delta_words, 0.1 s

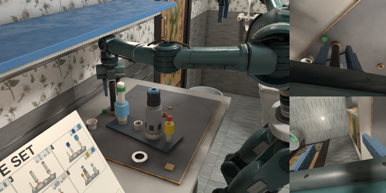R 372 236 1282, 0 100 0, -45 0 -89, 110. L -143 480 977, 0 100 0, 98 0 17, 37. Base. Camera 1427, -1 46 89, 100 1 0

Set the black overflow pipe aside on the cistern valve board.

R right 0 L near 1 tipaway 0
